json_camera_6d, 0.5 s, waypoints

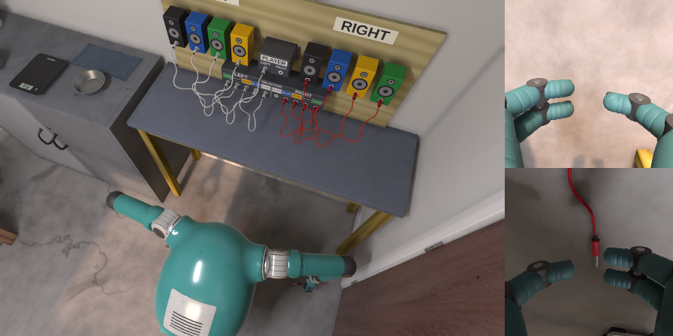R 307 658 1810, -19 44 88, -4 89 -46, 26, tips 0 -22 129, 12 21 130, -12 21 130. L -439 417 1824, -1 47 88, -93 -33 16, 26, tips 0 22 130, 12 -21 131, -12 -21 131. Base. Camera 1978, 1 -46 -89
{"right": {"position": [0.307, 0.658, 1.810], "rotation": [0.980, 0.124, 0.155, -0.040, 0.889, -0.457], "gripper": 0.026, "thumb": [0.000, -0.022, 0.129], "index": [0.012, 0.021, 0.130], "middle": [-0.012, 0.021, 0.130]}, "left": {"position": [-0.439, 0.417, 1.824], "rotation": [-0.363, 0.822, -0.440, -0.932, -0.327, 0.157], "gripper": 0.026, "thumb": [0.000, 0.022, 0.130], "index": [0.012, -0.021, 0.131], "middle": [-0.012, -0.021, 0.131]}, "base": [0.000, 0.000, 0.000]}

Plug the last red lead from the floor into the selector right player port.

{"right": {"position": [0.296, 0.674, 1.830], "rotation": [0.980, 0.130, 0.154, -0.046, 0.889, -0.456], "gripper": 0.027, "thumb": [0.000, -0.024, 0.129], "index": [0.012, 0.021, 0.131], "middle": [-0.012, 0.021, 0.131]}, "left": {"position": [-0.439, 0.416, 1.824], "rotation": [-0.363, 0.820, -0.442, -0.932, -0.330, 0.154], "gripper": 0.027, "thumb": [0.000, 0.022, 0.130], "index": [0.012, -0.022, 0.130], "middle": [-0.012, -0.023, 0.130]}, "base": [0.000, 0.000, 0.000]}
